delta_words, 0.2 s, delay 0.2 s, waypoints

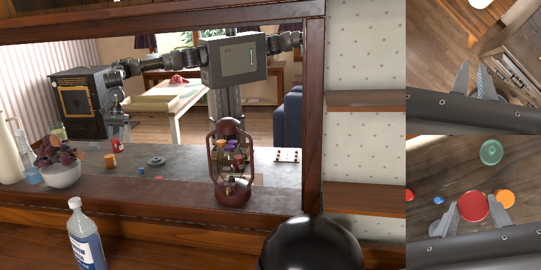R -479 586 1524, -13 93 -34, -94 0 35, 49. L 622 582 1675, 12 90 -42, -96 0 -27, 16. Camera 753, -4 37 93, 100 10 0

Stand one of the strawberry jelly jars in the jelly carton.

R right 111 down 4 away 10 ccw 5 close 12 L right 0
